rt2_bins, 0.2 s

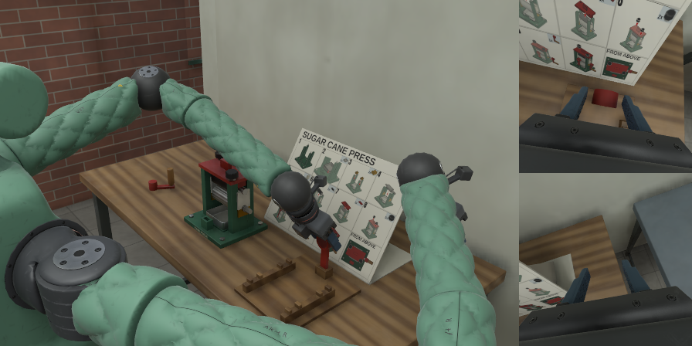R 718 -619 204, 54 -20 -82, -35 -94 0, 58. L 664 -353 117, 55 -15 -82, -26 -97 0, 62. Base. Camera -270 -845 784, 73 54 -42, 60 -80 0

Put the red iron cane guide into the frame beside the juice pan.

0 128 128 128 128 128 128 120 129 128 124 128 128 128 111 128 128 128
